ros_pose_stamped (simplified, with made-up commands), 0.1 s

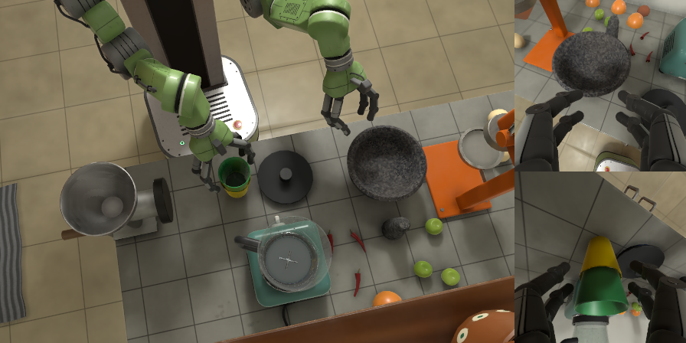R 562 0 1059, 42 18 -89, -38 93 1, 86, tips 18 -51 147, 18 51 147, -18 51 147, -18 -51 147. L 551 311 1089, 60 14 -79, 23 -97 0, 50, tips 18 33 147, 18 -33 147, -18 -33 147, -18 33 146. Camera 853 -33 2043, -26 9 -96, 33 94 0
right_pose: {position: {x: 0.5621, y: -0.0003, z: 1.0593}, orientation: {x: -0.185, y: 0.954, z: 0.050, w: 0.232}}
right_gripper: {position: 0.0863}
right_thumb: {thumb_x: 0.0184, thumb_y: -0.0512, thumb_z: 0.1465}
right_index: {index_x: 0.0184, index_y: 0.0511, index_z: 0.1466}
right_middle: {middle_x: -0.0184, middle_y: 0.0508, middle_z: 0.1469}
right_ring: {ring_x: -0.0184, ring_y: -0.0508, ring_z: 0.1469}
left_pose: {position: {x: 0.5511, y: 0.3115, z: 1.0894}, orientation: {x: -0.939, y: -0.110, z: -0.323, w: 0.036}}
left_gripper: {position: 0.0498}
left_thumb: {thumb_x: 0.0184, thumb_y: 0.0329, thumb_z: 0.1468}
left_index: {index_x: 0.0184, index_y: -0.0329, index_z: 0.1465}
left_middle: {middle_x: -0.0184, middle_y: -0.0331, middle_z: 0.1465}
left_ring: {ring_x: -0.0184, ring_y: 0.0326, ring_z: 0.1464}

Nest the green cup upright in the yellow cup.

right_pose: {position: {x: 0.5491, y: -0.0053, z: 1.0813}, orientation: {x: -0.184, y: 0.954, z: 0.050, w: 0.230}}
right_gripper: {position: 0.0868}
right_thumb: {thumb_x: 0.0184, thumb_y: -0.0514, thumb_z: 0.1465}
right_index: {index_x: 0.0184, index_y: 0.0513, index_z: 0.1465}
right_middle: {middle_x: -0.0184, middle_y: 0.0512, middle_z: 0.1469}
right_ring: {ring_x: -0.0184, ring_y: -0.0510, ring_z: 0.1469}
left_pose: {position: {x: 0.5509, y: 0.3114, z: 1.0896}, orientation: {x: -0.939, y: -0.110, z: -0.323, w: 0.036}}
left_gripper: {position: 0.0500}
left_thumb: {thumb_x: 0.0184, thumb_y: 0.0335, thumb_z: 0.1468}
left_index: {index_x: 0.0184, index_y: -0.0335, index_z: 0.1465}
left_middle: {middle_x: -0.0184, middle_y: -0.0333, middle_z: 0.1465}
left_ring: {ring_x: -0.0184, ring_y: 0.0328, ring_z: 0.1464}
